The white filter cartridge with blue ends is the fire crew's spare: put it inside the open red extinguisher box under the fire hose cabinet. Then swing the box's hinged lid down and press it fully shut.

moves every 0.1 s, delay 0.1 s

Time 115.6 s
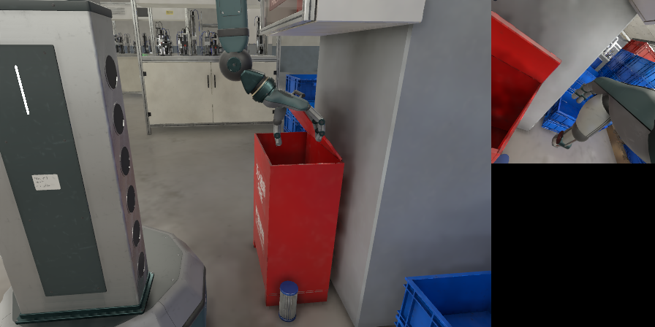C521 R533555432521598505597480485083t515498624i521596625m504596625e479423431

R499521499e500521500
R499520500e500521500
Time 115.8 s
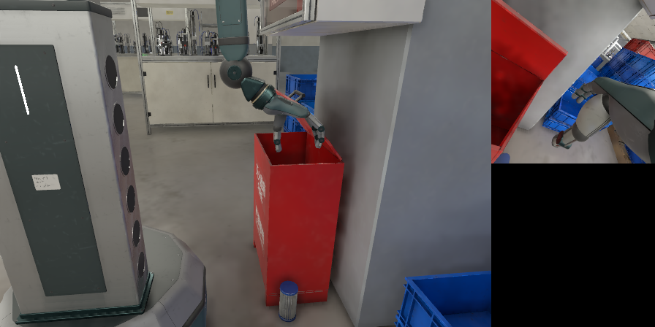C521 R532559432521598505597480485083t515497624i521596625m504596625e479428431

R500519500e500519500
R500518500e500518500
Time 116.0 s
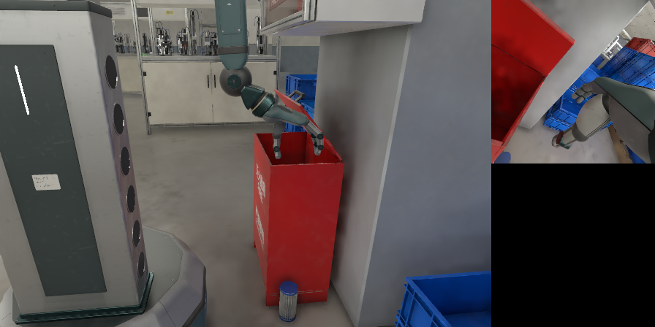C521 R532564432521598505597480485083t515498624i521596625m504596625e479432431

R500518500e500518500
R500518500e500518500
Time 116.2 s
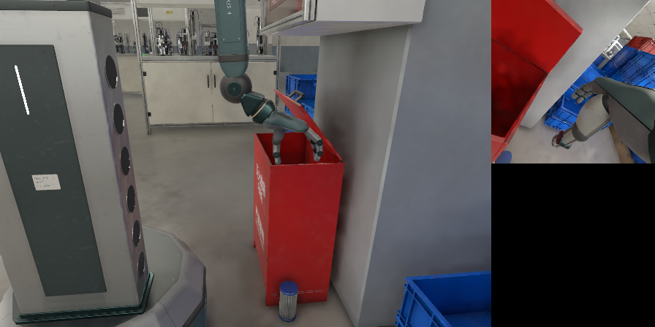C521 R532567432521598505597480485083t515497624i521596625m504596625e479436431

R500518500e500519500
R500517500e500517500
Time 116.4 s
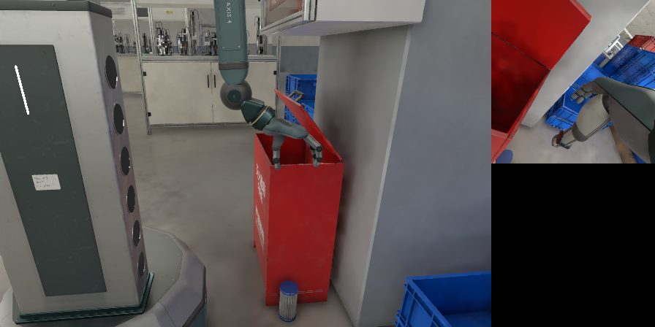C521 R532571432521598505597480485083t515498624i521596625m504596625e479440431

R500517500e500518500
R500517500e500517500
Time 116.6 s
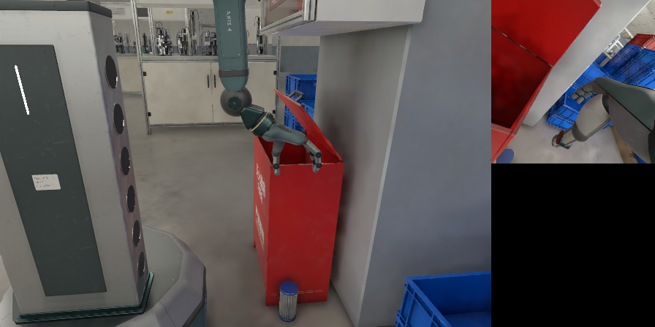C521 R532575432521598505597480485083t515498624i521596625m504596625e479444431

R500517500e501517500
R500519500e501519500
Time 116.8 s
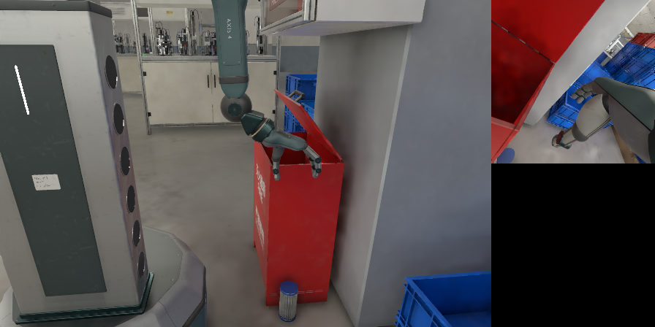C521 R532579432521598505597480485083t515498624i521596625m504596625e479448431

R500522500e500522500
R500522500e500522500
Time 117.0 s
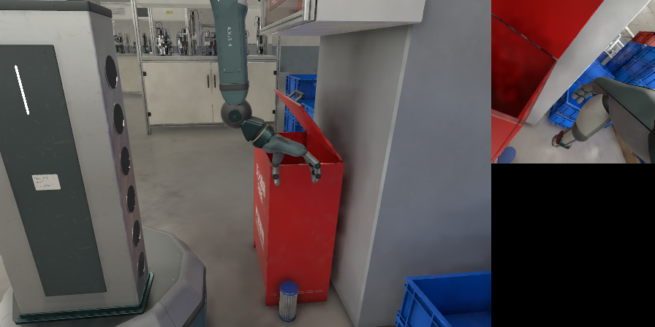C521 R532583432521598505597480485083t515498624i521596625m504596625e479452431

R500522500e500523500
R500521500e500522500
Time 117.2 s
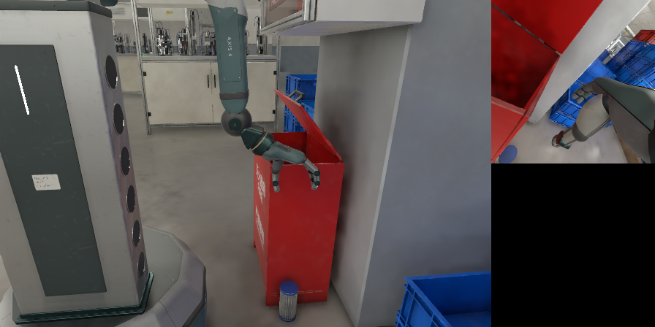C521 R532588432521598505597480485083t515498624i521596625m504596625e479457431

R500520500e500521500
R500520500e500520500
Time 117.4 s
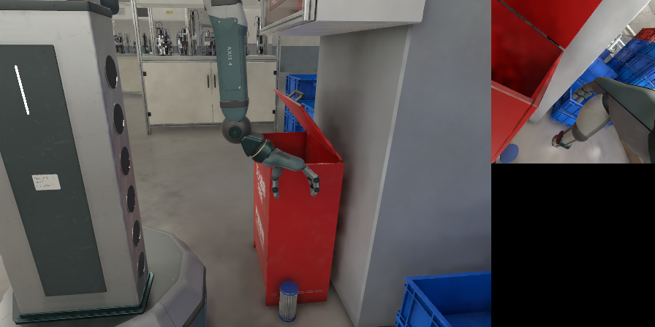C521 R532593432521598505597480485083t515498624i521596625m504596625e479461431

R499520500e500520500
R500519500e500520500
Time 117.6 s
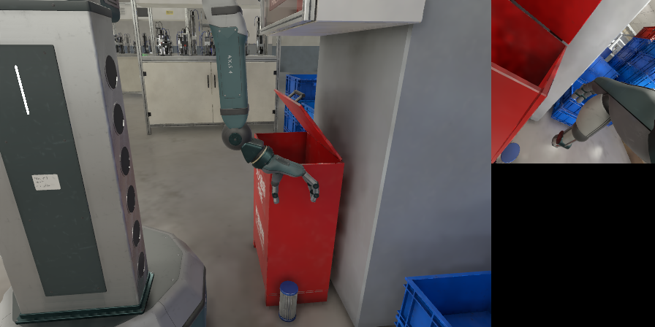C521 R532597432521598505597480485083t515498624i521596625m504596625e479466431

R500519500e500519500
R500519500e500520500
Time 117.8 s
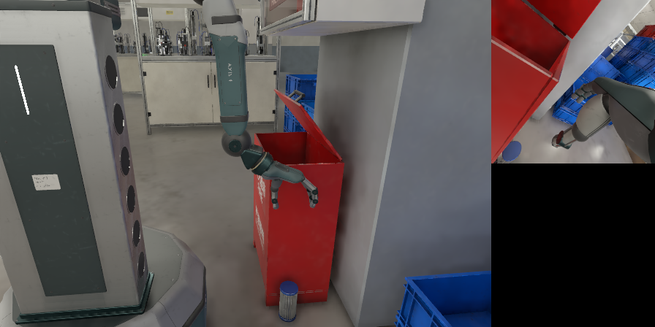C521 R532601432521598505597480485083t515498624i521596625m504596625e479470431

R500519500e500519500
R500518500e500519500
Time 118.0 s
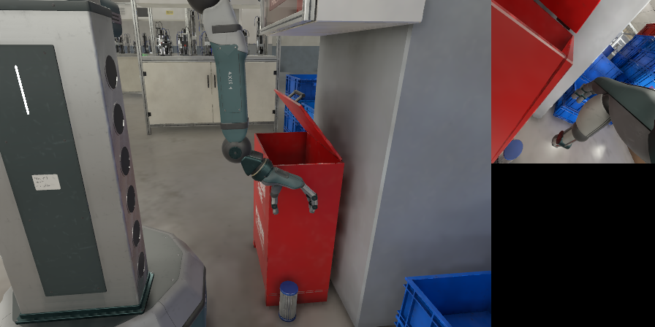C521 R532605432521598505597480485083t515498624i521596625m504596625e479474431

R500518500e500519500
R500518500e500518500
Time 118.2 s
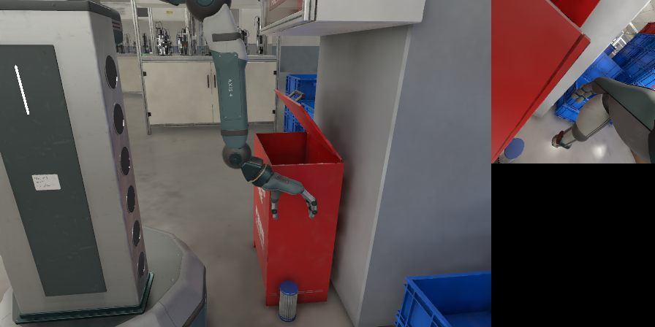C521 R532609432521598505597480485083t515498624i521596625m504596625e479478431

R500519500e500519500
R500518500e500518500
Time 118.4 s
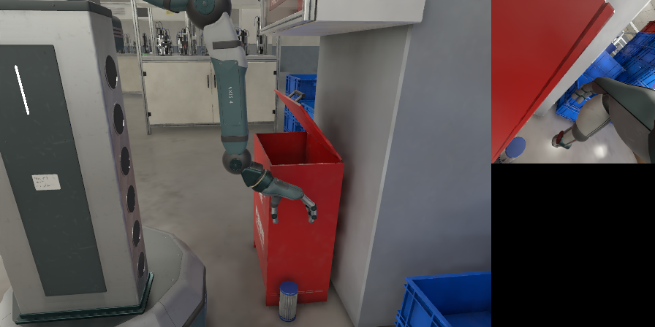C521 R532613432521598505597480485083t515498624i521596625m504596625e479482431

R500518500e500518500
R500518499e500519500
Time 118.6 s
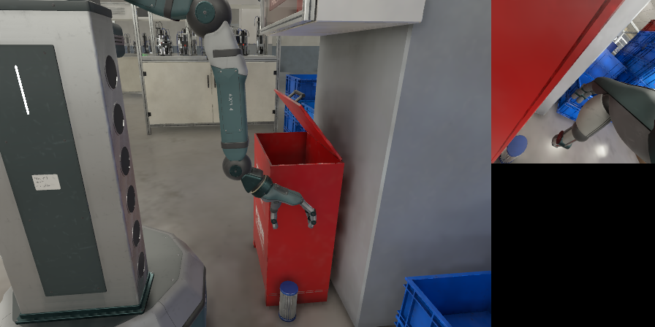C521 R532617432521598505597480485083t515498624i521596625m504596625e479486431

R500518499e500519500
R500517500e500518500
